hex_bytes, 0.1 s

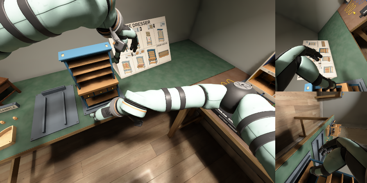R -140 420 256, -29 73 61, -90 1 -44, 43, tips 13 12 105, 18 68 106, 4 67 105. L -39 213 352, -15 97 19, -62 6 -78, 70, tips 13 2 104, 18 -81 106, 3 -81 105. Base. Camera 522, 0 75 66, 100 0 0

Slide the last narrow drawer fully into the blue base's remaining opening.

89F79879080080080023F8007EE8017FF81780180181B7FF80080080080080080021A800800800800800800800800800800800800
